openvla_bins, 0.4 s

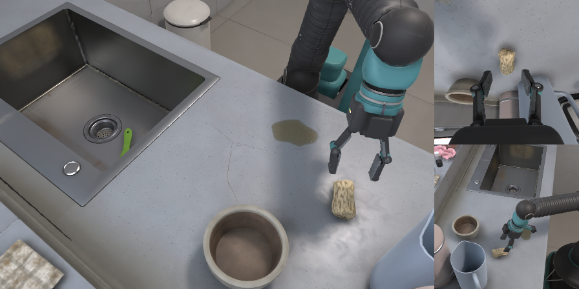R 243 43 609, -7 83 55, 98 17 -13, 59. Camera 1396, 0 -60 -80

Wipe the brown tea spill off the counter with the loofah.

127 141 136 128 128 128 156
